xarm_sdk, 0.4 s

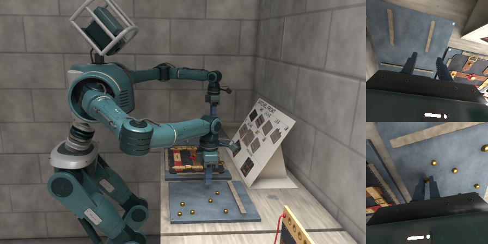R 446 -294 41, 0 1 -100, 1 -100 -1, 12. L 548 279 129, 0 0 -100, 0 -100 0, 48. Base. Camera 289 -1296 539, 6 96 -27, 100 -6 2
right.set_servo_cartesian([446.1, -293.5, 40.8, -179.7, -0.3, 0.6])
right.set_gripper_position(96)
left.set_servo_cartesian([548.2, 279.2, 128.9, 179.7, 0.0, -0.2])
left.set_gripper_position(373)
base.move(0.0, 0.0, 0.0)

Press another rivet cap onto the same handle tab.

right.set_servo_cartesian([453.0, -200.0, 57.1, -179.7, -0.1, 0.6])
right.set_gripper_position(50)
left.set_servo_cartesian([548.4, 279.3, 128.8, 179.7, 0.1, -0.1])
